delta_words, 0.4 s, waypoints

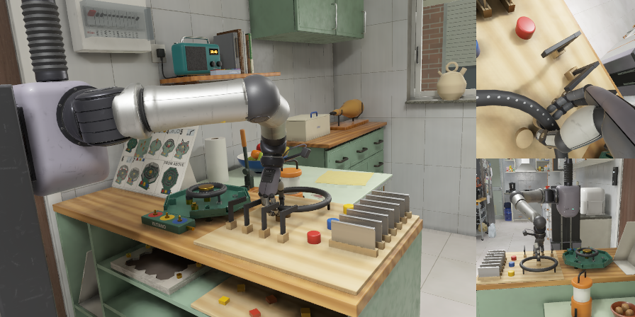R 86 341 957, 23 91 34, -52 41 -75, 26, tips 13 20 104, 20 59 105, 5 58 105, -8 34 56. Base. Camera 390, -2 20 98, 100 8 0

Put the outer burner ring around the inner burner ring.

R down 8 away 1 tipaway 0 open 1t500500500i499500500m500500500r500500500 B500500500
